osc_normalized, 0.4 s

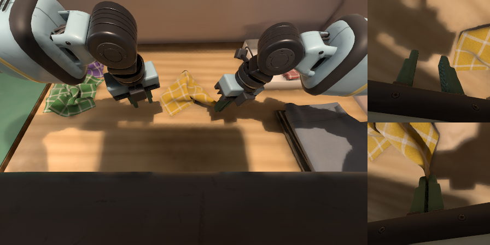R 450 -112 853, 1 32 -95, 29 -91 -30, 2. L 456 124 879, 14 6 -99, 39 -92 0, 33. Base. Head 0 62. Camera 201 0 1218, 47 0 -88, 0 -100 0

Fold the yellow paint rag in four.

[-0.002, -0.002, -0.001, 0.005, -0.001, 0.002, 0.92, 0.022, -0.274, -0.114, 0.007, 0.014, 0.228, 0.38, 0.000, 0.000, 0.000, 0.000, 0.000]
